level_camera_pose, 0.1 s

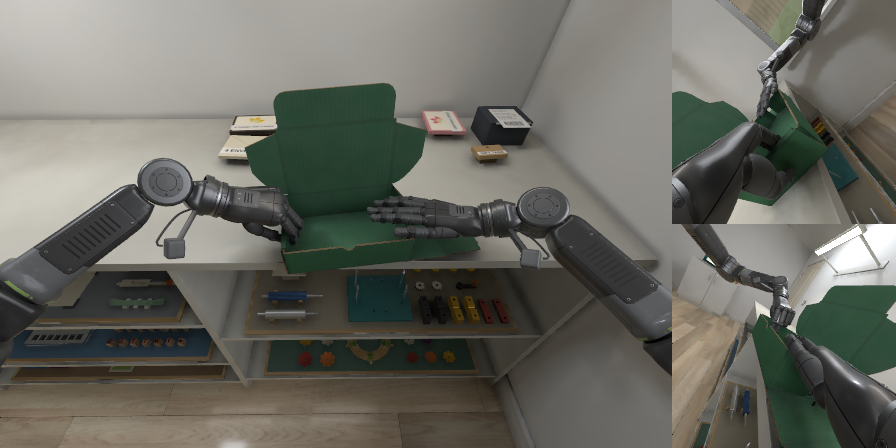R 141 438 375, -51 86 6, -82 -51 26, 27, tips 52 105 74, 27 143 97, 5 152 105, -18 145 97, -40 123 85. L -96 418 386, 29 92 24, -95 30 1, 3, tips 15 -38 123, 25 -56 125, 9 -56 124, -10 -44 56, -22 -42 51. Base. Head 0 36. Camera 1275, 0 70 71, 100 0 0
R535610344449586506418449526027t500500500i500500500m500500500r500500500l500500500 L476605346529592524405530501003t500500500i500500500m500500500r500500500l500500500 B500500500 E500500

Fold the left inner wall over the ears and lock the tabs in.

R535608346449586505417449523028t504499500m500503496 L476610346529594520404530499000t505466482i496517492m496515492r500501499 E501500
